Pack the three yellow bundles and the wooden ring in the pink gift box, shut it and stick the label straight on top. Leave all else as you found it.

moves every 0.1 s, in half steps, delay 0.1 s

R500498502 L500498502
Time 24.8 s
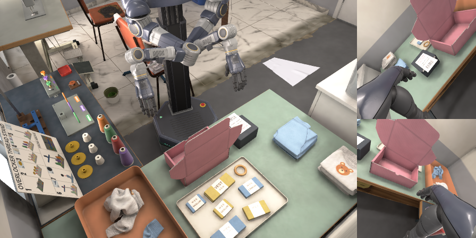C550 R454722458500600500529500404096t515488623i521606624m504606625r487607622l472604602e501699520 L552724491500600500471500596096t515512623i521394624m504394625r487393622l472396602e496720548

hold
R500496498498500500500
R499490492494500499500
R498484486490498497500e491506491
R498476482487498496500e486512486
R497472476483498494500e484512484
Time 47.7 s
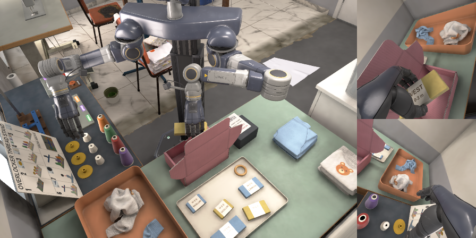C550 R387696412500600500533500406096t515488623i521606624m504606625r487607622l472604602e362687499 L498719415500600508503492600052t516487625i521421625m504421625r487421622l472424609e575664416

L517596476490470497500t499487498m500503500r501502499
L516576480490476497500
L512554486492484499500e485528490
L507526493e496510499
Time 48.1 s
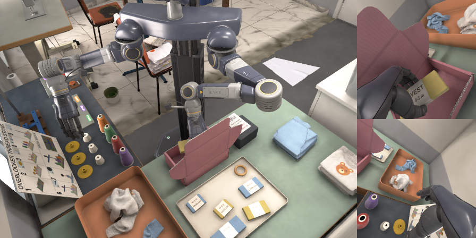C550 R387696412500600500533500406096t515488623i521606624m504606625r487607622l472604602e362687499 L501738409500600501483499599046t515483624i521423625m504421625r488422621l472424609e570673412

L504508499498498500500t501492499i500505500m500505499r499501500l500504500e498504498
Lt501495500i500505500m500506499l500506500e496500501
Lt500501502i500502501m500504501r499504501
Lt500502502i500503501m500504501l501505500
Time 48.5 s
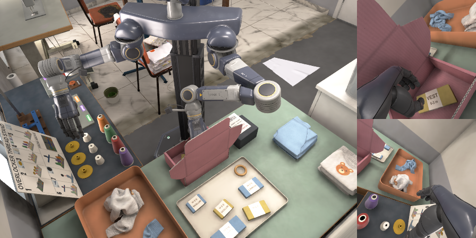C550 R387696412500600500533500406096t515488623i521606624m504606625r487607622l472604602e362687499 L502741409500600500481500598027t515472623i521431625m504428624r487423621l472428609e569674412

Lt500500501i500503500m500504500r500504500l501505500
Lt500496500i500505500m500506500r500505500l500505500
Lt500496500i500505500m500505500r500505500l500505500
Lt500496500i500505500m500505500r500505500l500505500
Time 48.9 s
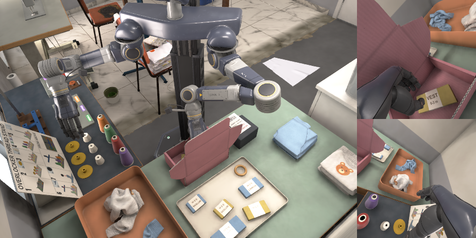C550 R387696412500600500533500406096t515488623i521606624m504606625r487607622l472604602e362687499 L502740409500600500481500598022t515471624i521435625m504433625r487429622l472434609e569674412

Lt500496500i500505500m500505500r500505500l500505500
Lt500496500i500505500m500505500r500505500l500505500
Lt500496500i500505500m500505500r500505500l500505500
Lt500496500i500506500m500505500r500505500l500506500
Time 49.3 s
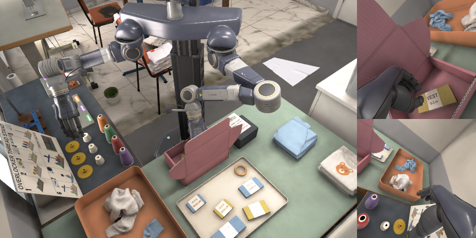C550 R387696412500600500533500406096t515488623i521606624m504606625r487607622l472604602e362687499 L502740409500600500481500598011t515467624i521441626m504440625r487436622l472441609e569674412

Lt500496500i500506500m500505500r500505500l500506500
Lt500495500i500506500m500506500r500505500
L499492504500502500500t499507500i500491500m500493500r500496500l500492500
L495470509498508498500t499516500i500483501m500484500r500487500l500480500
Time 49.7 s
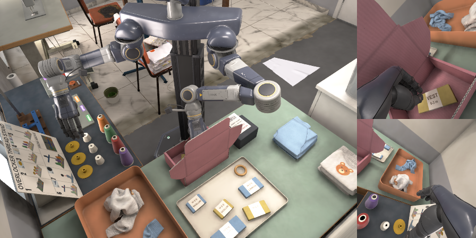C550 R387696412500600500533500406096t515488623i521606624m504606625r487607622l472604602e362687499 L502740409500600500481500598000t516462625i521447626m504446626r487442622l472447609e569674412

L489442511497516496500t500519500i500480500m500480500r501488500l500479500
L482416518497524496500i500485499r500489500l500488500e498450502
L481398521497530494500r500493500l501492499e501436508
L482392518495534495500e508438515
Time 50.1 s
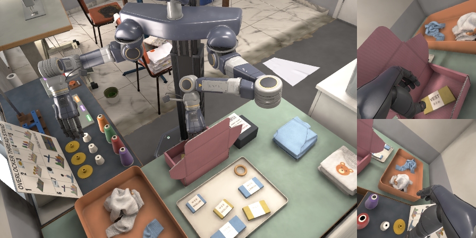C550 R387696412500600500533500406096t515488623i521606624m504606625r487607622l472604602e362687499 L499726411503600498495502600040t515481625i521426626m504425626r488427622l472425610e568668412

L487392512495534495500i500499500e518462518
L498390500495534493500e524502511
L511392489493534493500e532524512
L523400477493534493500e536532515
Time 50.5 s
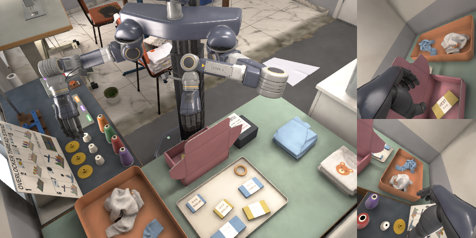C550 R387696412500600500533500406096t515488623i521606624m504606625r487607622l472604602e362687499 L497702412507599492521506598043t515482625i521424625m504424626r487424622l473421609e571660415

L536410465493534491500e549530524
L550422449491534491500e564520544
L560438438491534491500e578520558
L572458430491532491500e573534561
